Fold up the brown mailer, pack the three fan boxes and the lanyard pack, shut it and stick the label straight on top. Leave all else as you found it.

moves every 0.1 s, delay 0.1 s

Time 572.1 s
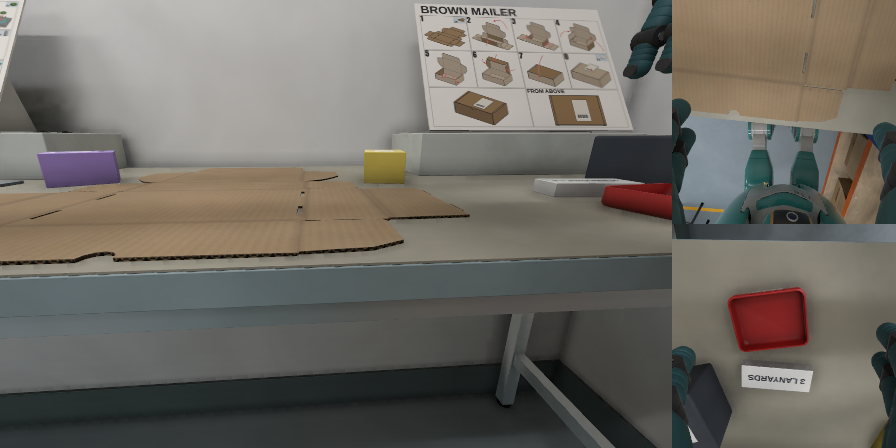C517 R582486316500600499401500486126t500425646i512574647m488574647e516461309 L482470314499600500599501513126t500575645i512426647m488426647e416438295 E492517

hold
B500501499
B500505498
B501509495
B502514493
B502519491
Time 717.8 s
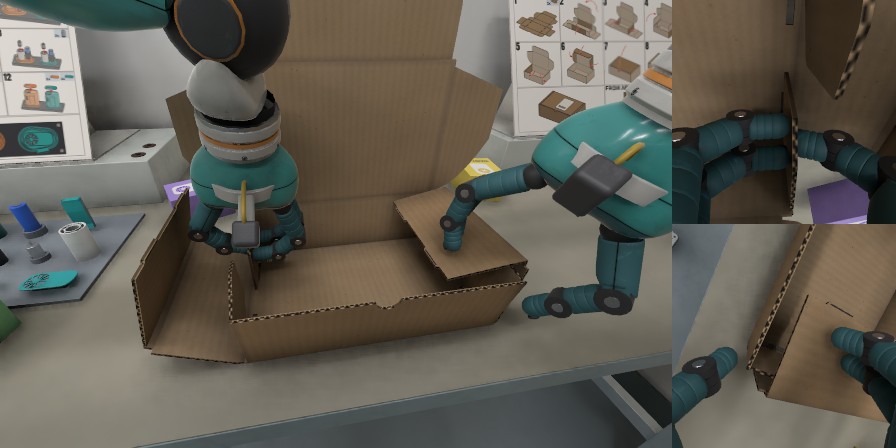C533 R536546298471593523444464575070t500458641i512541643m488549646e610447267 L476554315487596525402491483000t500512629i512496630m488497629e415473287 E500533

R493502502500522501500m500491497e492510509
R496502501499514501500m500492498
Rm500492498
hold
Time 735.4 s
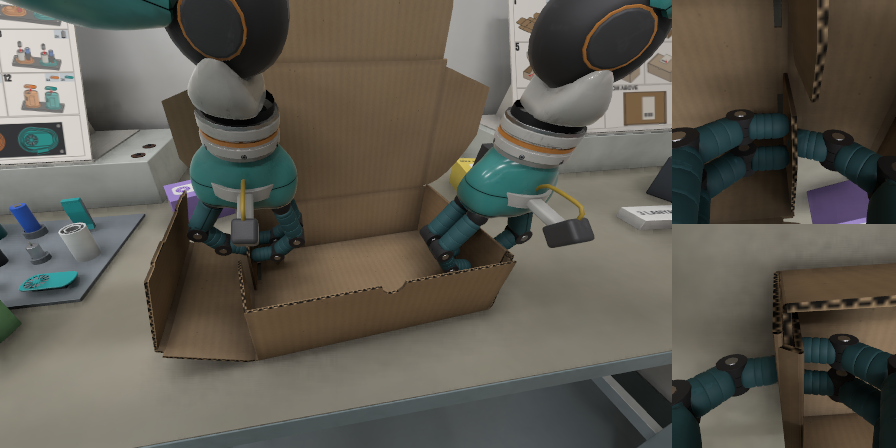C533 R539559315493599515403497476006t500491626i512513629m488513628e589448281 L476555315487596523402491483000t500511629i512496630m488497629e415472287 E500533

R498502500505500501500e504503499 Lt500486491i500514489m500511493
R498503500510501501500e510508498 L501500499t500494497i500506496m500505497
R498503500513501501500t500512495i500489494m500489495 L502488499t500501500i500499500m500499500
R498504500512501502500 L502475500t500502500i500498500m500498500
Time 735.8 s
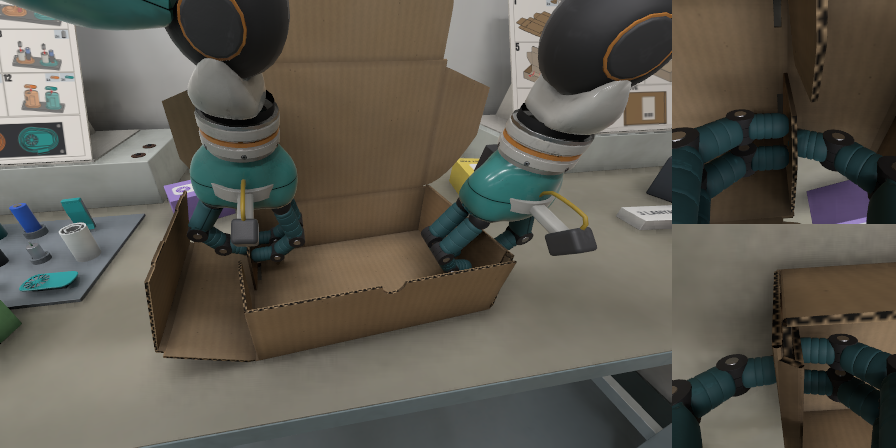C533 R539559315493597522403499476005t500491626i512513629m488513628e591449280 L476555315487596523402491483000t500512630i512495630m488497629e416472287 E500533

R499502500504500502500 L501466501t500503500i500497500m500497500
R499501500497499502500 L501466501500500500500t500504500i500496500m500496500
Rm500488493 L505466502499500499500t500510500i500488500m500487501
R499501500499500501500 L514468504499500497500t500516501i500482500m500479501e506481501
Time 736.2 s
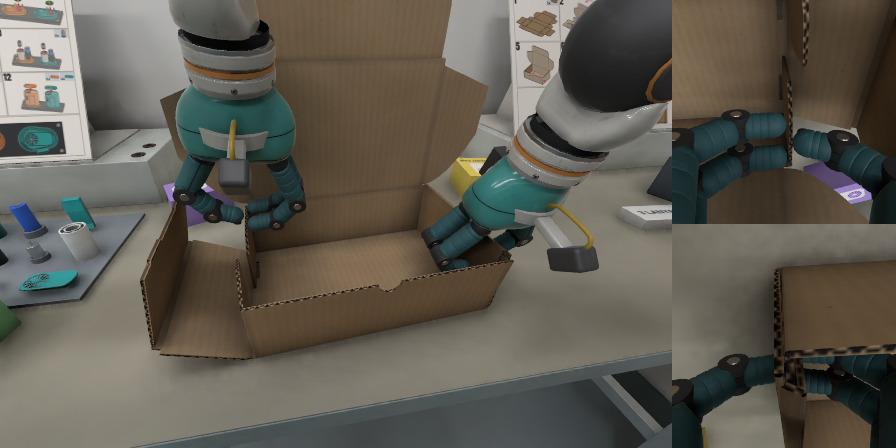C533 R538558316491595529403498476004t500491627i512513629m488513629e593450280 L476542315487596524402491484005t500515630i512492631m488494629e414465287 E500533

R500501500t500513493i500488494m500487492 L528479510499500494500t500513501i500482500m500481501
L541490514498500491500t500507500i500488500
L547498516497500490500
L549500517498499489500
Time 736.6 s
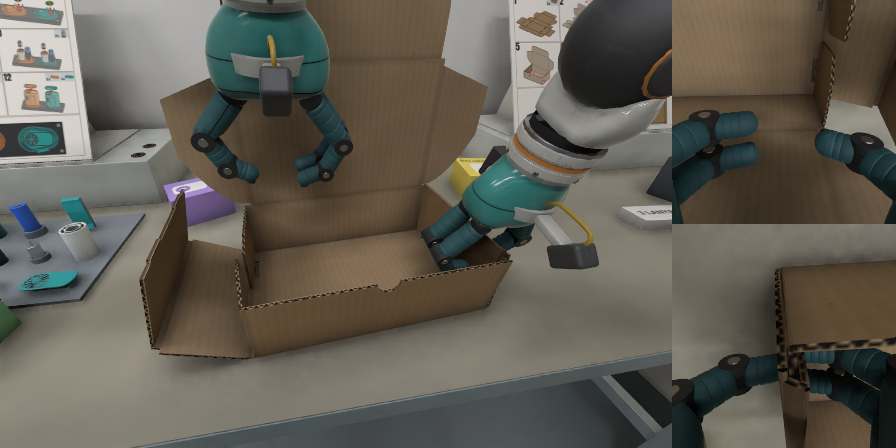C533 R538558316490595528403497476004t500492627i512513629m488513629e593450279 L488532319495598522401499484038t500530631i512474631m488474630e420461288 E500533

L549501516498499489500
L548501516498500489500t500499499e531510504
L548501517498500488500e532509502
L548500517499500488500
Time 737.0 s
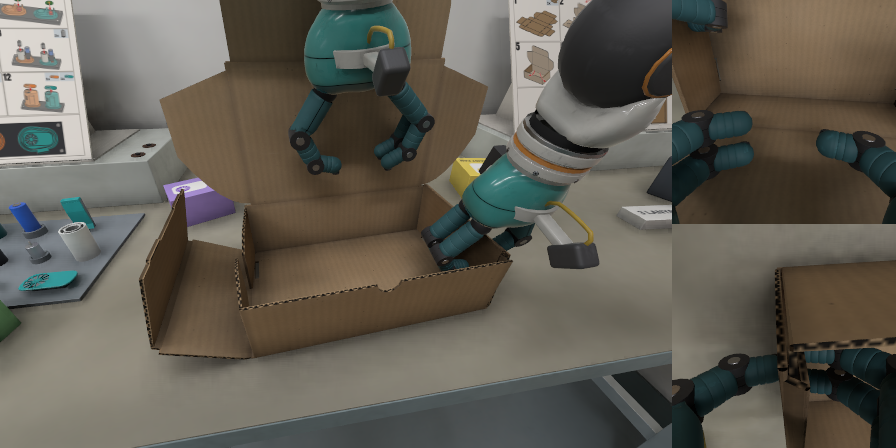C533 R538558316490595528403497476004t500492628i512513629m488513630e593449279 L509532326510598518402513483040t500530630i512472631m488472630e434466291 E500533

L549500516499500489500
L548502516498500489500
Rm500486491 L546504516498500489500
L541507514499499490500
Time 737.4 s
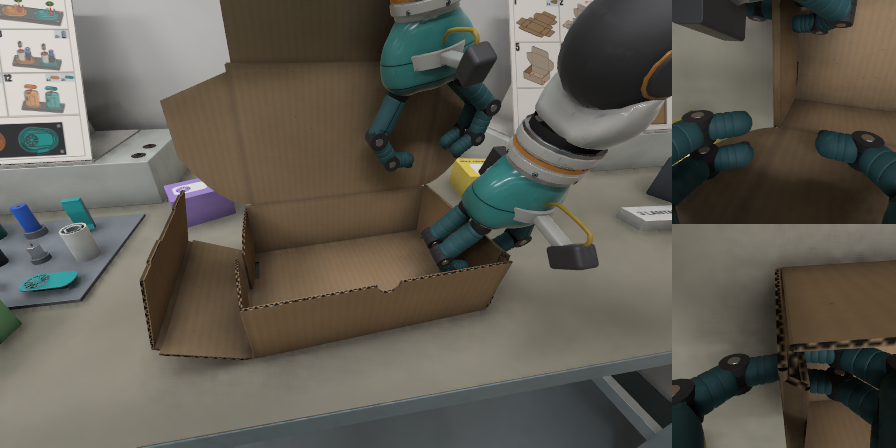C533 R538558316490595528403497476004t500492628i512513629m488513630e593450279 L528532332524596515405526482040t500529629i512472631m488472630e450472290 E500533

L527515509500500494500
L511521504500500497500
L502516502
hold
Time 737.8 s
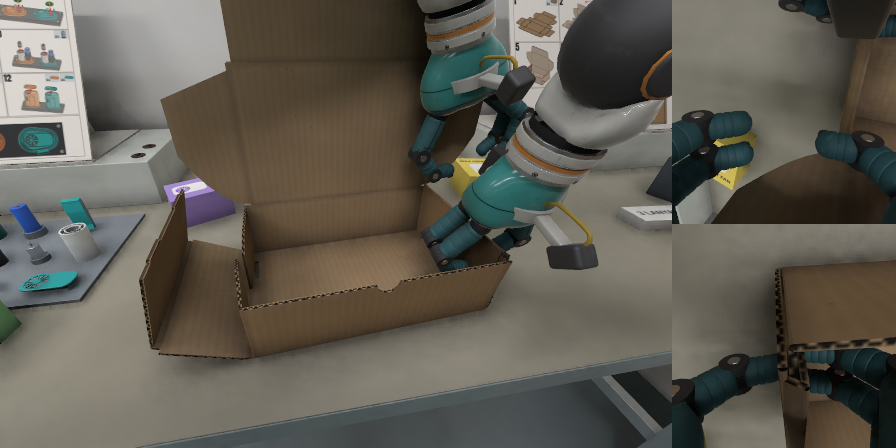C533 R538558316490595528403497476004t500492628i512513629m488513630e593450279 L543537336535593513409536481040t500529629i512472631m488472630e462477287 E500533

hold
hold
hold
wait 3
R500503500 L501504499
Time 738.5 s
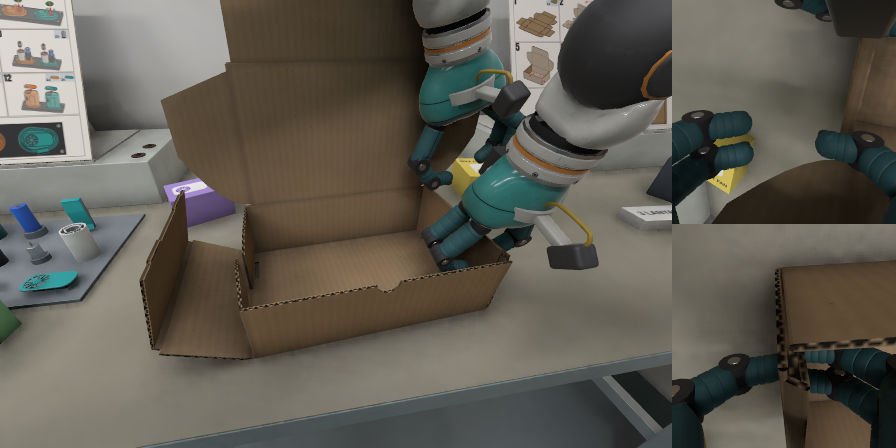C533 R538558316490595528403497476004t500492628i512513629m488513630e593450279 L543539337535593513409537481040t500529629i512472631m488472630e462478287 E500533

R500504500 L501508499500501500500
L501510500
Ri500488495m500485490 L500510501
L500511501
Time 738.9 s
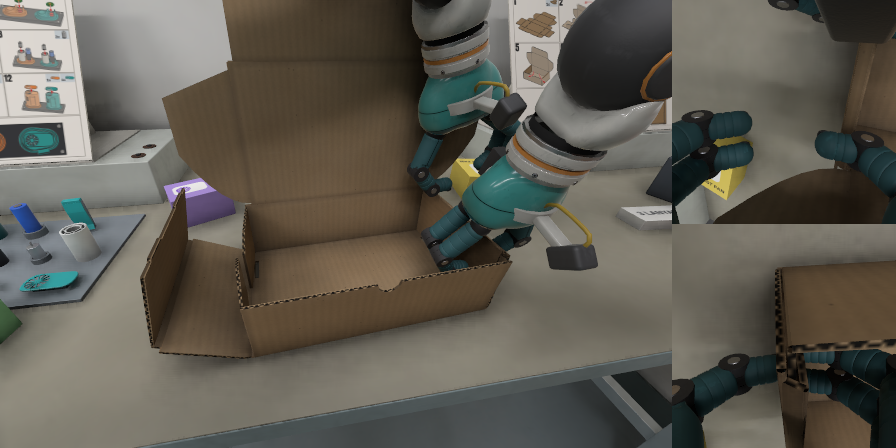C533 R538559316490595528403497476004t500492628i512513629m488513629e593450279 L543542337535593513409537482039t500528628i512472631m488472630e462480286 E500533

L500513501t500501502
Lt500503503
Lt500505505
L501511501t500506505
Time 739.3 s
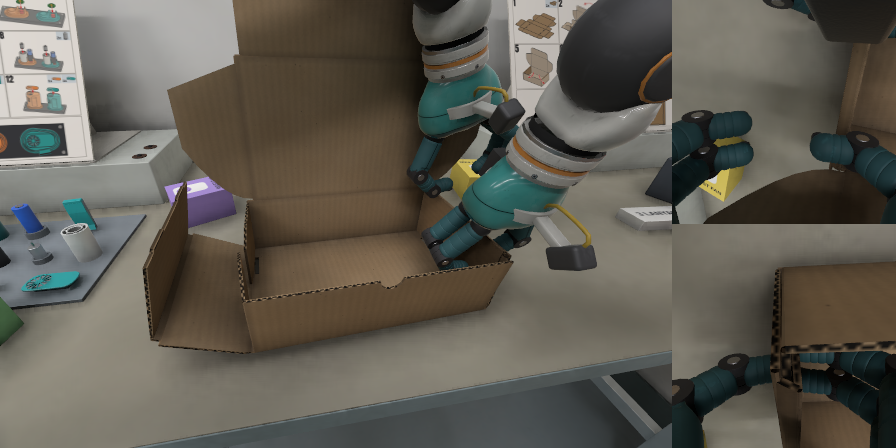C533 R539559316490595528403497476004t500491628i512513629m488512629e593450280 L543543337534593513409536481036t500525626i512472631m488472630e463480286 E500533

Lt500507506
Lt500508506
L501512501t500509507
R500504500500499499500 L501514501t500509507
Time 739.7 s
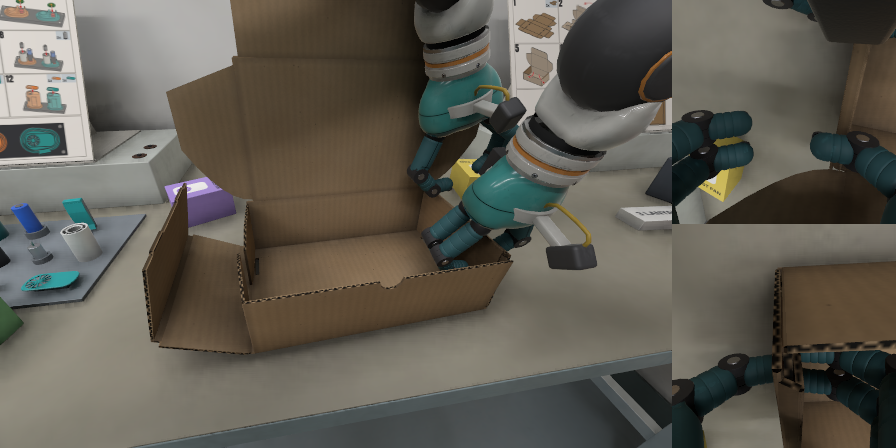C533 R539559316490595528403497476004t500491628i512513629m488512629e593450280 L543543337533593513408535481036t500526627i512472631m488472630e464480286 E500533

R499505500501499493500 Lt500510507
R499506500502500487500 Lt500511507
R500507500503500485500
R501507500504500484500 L502515501t500510506
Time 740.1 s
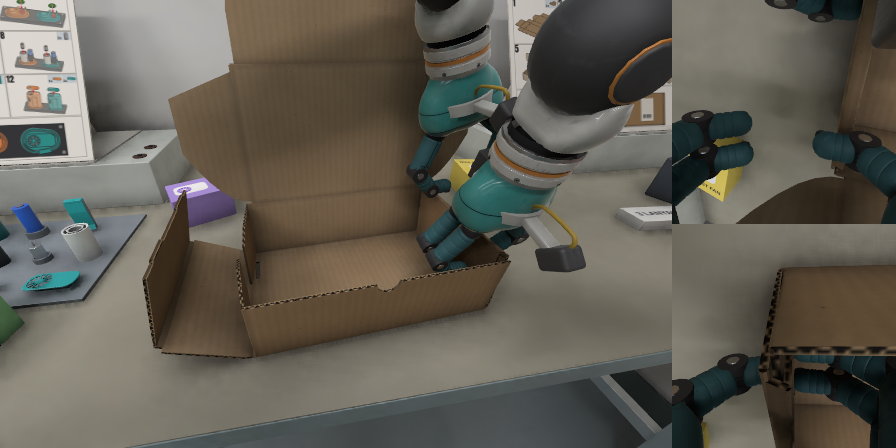C533 R538559316502595530403509476004t500491628i512513629m488512629e589450282 L543543337533594513408535481038t500527629i512472631m488472630e464480286 E500533

R502507500504500483500 Lt500510506
R502508501504500483500e464504510 Lt500511506
R503508501503500486500t500516489i500487494m500489495e469504508
R503508501501499491500 L501516501
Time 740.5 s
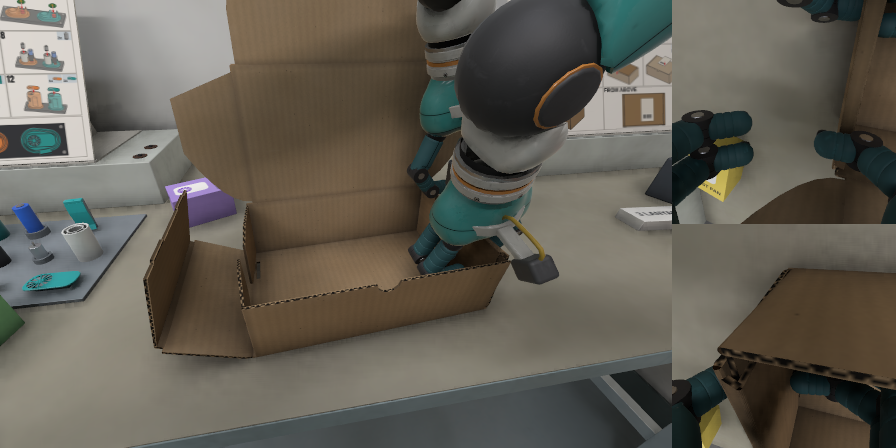C533 R538559316522591536408531477007t500488629i512513628m488511628e576450286 L543543337533594513408535482039t500528629i512472631m488472630e465480286 E500533

R504508501499499502500
R504508501497499512500
R504508501496499516500
R503508501496499514500 Lt500511505
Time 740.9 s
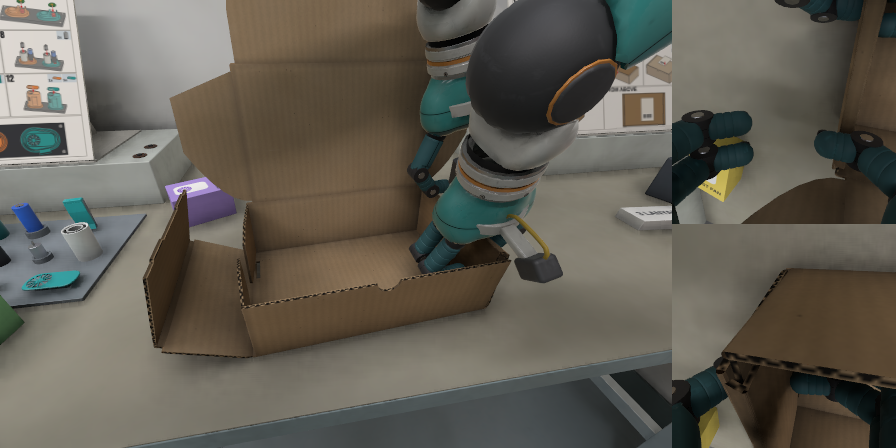C533 R538559316517592535406526477006t500489628i512513628m488511628e578450286 L543542337533594513408535482039t500528629i512472631m488472630e465480286 E500533

R503508501498500502500
R502508500502500489500
R502508500503500483500 L501517501
R503508501503500486500
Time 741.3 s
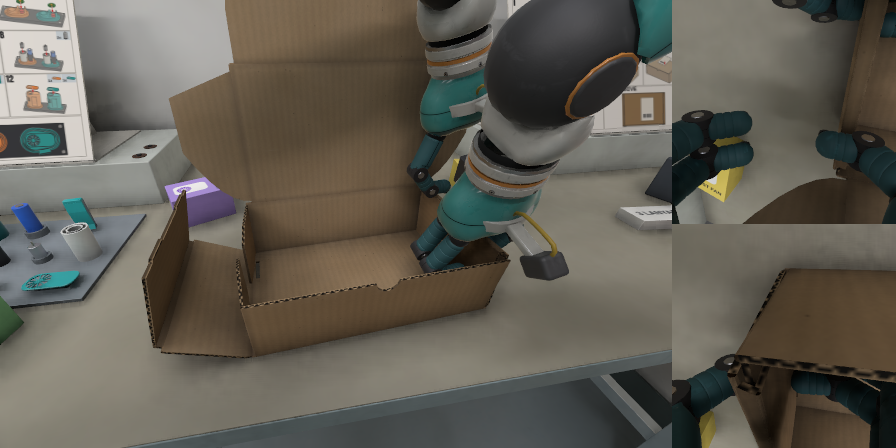C533 R538559316514593534406523476006t500489628i512513628m488511628e581450285 L543542337533594513408535482040t500529629i512472631m488472630e465480286 E500533

R503508501500500498500
R503508501497499509500
R503508501496499514500e528502493
R503507501496500515500e528502492
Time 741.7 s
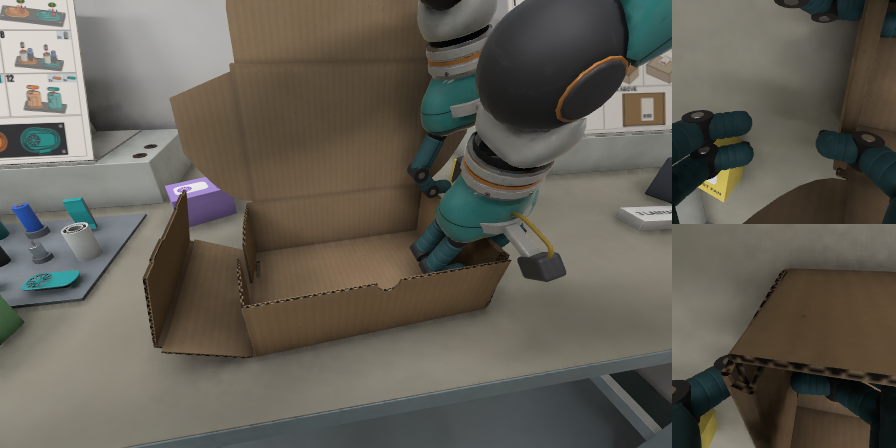C533 R538559316512594533405520476006t500489627i512513628m488511628e580450285 L543542337532594513408534482040t500530629i512472631m488472630e465480286 E500533

R503507500495500515500e528504490 Le492508501
R502506500496500514500e525505490
R502506500497499509500t500515492m500488494 Lt500509506
hold
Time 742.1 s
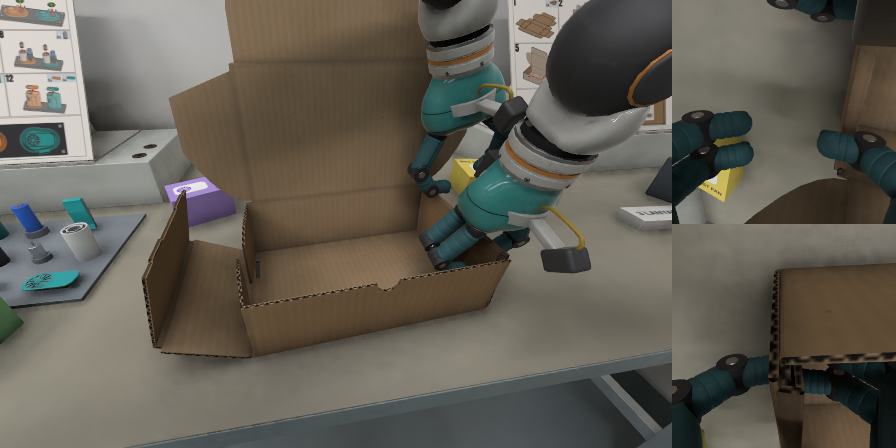C533 R538559316493595529403500476004t500491627i512512629m488512629e591450281 L543542337532594513408534482041t500530629i512472631m488472630e465479286 E500533

Lt500508505
Lt500507505
Rt500514493i500487492m500487492 L500516501t500512504i500496500m500496500
L500510501
R501505500 L500501501m500496500
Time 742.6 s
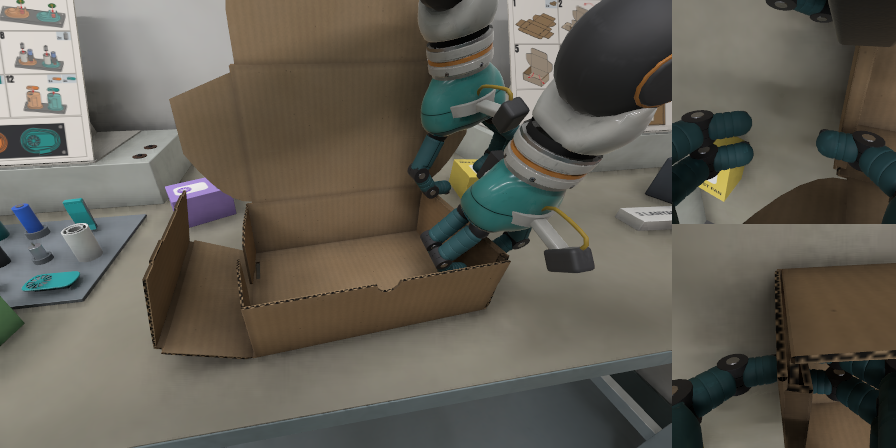C533 R538559316490595528403497475004t500491627i512512630m488512629e593450280 L543543337532594513408534481041t500530630i512471631m488472630e465479286 E500533

R501503500 L499490500t500511503
R501500500500501500500 L497480500t500509501
L493471496500499499500t500499498
R500501500 L485471490498498503500t500493497
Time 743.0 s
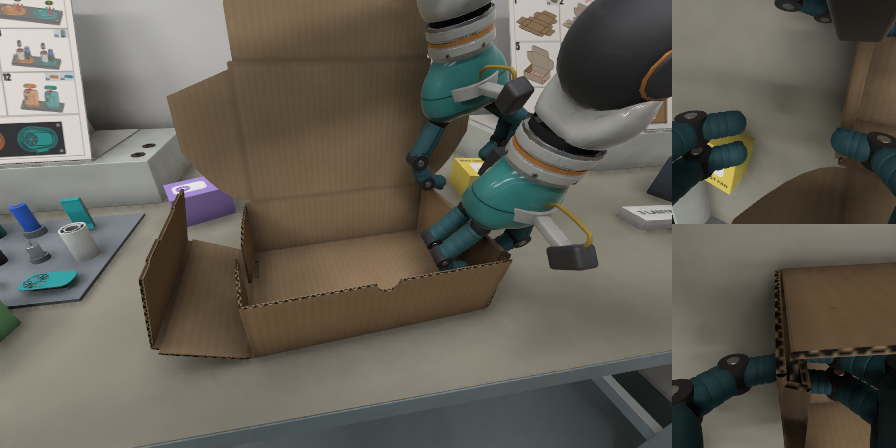C534 R538559315490595528403497476004t500491628i512512630m488512629e593449279 L543537336534593513409536481056t500541633i512468631m488468630e462476287 E500533

L472480482496496507500t500492497
L460490476494495509500e467484506
L455495473493494511500e465485505
L454496473493494511500e468487503
